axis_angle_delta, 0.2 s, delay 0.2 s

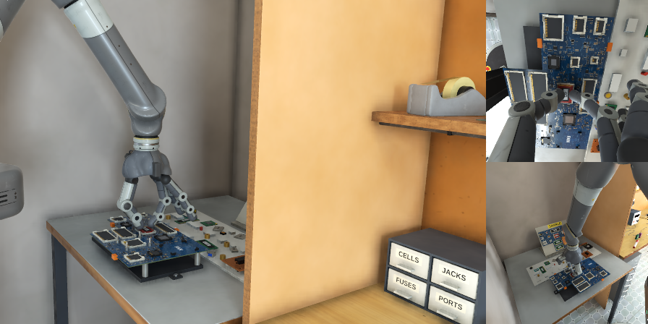R 498 -96 72, 0 0 -100, 86 -50 -1, 7, tips 0 -17 175, 30 111 167, 0 14 177, -30 112 167. Base. Camera -464 -777 437, 90 40 -18, 41 -91 4

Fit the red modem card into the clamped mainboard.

position: -0.1 0.1 -0.1; rotation: -0.60 0.71 0.37 0.3; gripper: 0.9; thumb: 0.0 -0.3 0.0; index: 0.0 1.2 -0.9; middle: 0.0 0.3 0.0; ring: 0.0 1.2 -0.9
base: 0.0 0.0 0.0
